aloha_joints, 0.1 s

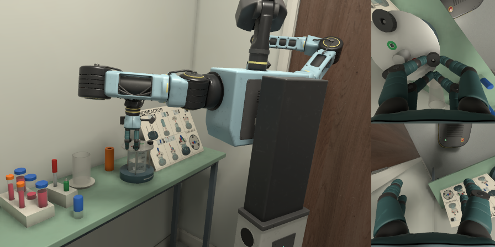R joints -2 125 24 115 -50 92 124, 366 -301 411, 0 0 -100, 0 100 0, 112, tips 19 -66 131, 19 66 131, -19 66 131, -19 -66 131. L joints 98 72 -110 119 -94 78 -155, 405 290 162, 0 0 -100, -92 38 0, 18, tips 19 17 130, 19 -17 130, -19 -4 130, -19 5 130. Torso joints 771. Base. Camera -627 680 546, 82 -51 -24, -51 -86 8
[1.715, 1.257, -1.915, 2.080, -1.635, 1.369, -2.711, 0.16, 0.019, 0.017, 0.130, 0.019, -0.017, 0.130, -0.019, -0.004, 0.130, -0.019, 0.005, 0.130, -0.031, 2.182, 0.417, 2.014, -0.865, 1.598, 2.168, 1.00, 0.019, -0.066, 0.131, 0.019, 0.066, 0.131, -0.019, 0.066, 0.131, -0.019, -0.066, 0.131, 0.771, 0.000, 0.000, 0.000]

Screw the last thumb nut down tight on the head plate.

[1.714, 1.256, -1.916, 2.079, -1.635, 1.368, -2.718, 0.04, 0.019, 0.008, 0.126, 0.019, -0.002, 0.121, -0.019, 0.011, 0.120, -0.019, -0.008, 0.120, -0.032, 2.183, 0.417, 2.013, -0.864, 1.598, 2.168, 1.00, 0.019, -0.066, 0.131, 0.019, 0.066, 0.131, -0.019, 0.066, 0.131, -0.019, -0.066, 0.131, 0.771, 0.000, 0.000, 0.000]
